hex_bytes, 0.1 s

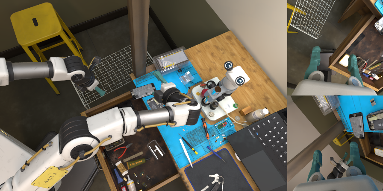R 58 656 293, -45 54 72, 0 80 -60, 72. L -192 738 316, 13 99 9, 74 -4 -67, 72. Camera 799, 1 94 35, 100 -1 0

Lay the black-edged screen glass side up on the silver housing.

7E47F57CE8AD73C76D00088E8A583D7CC8828A8000
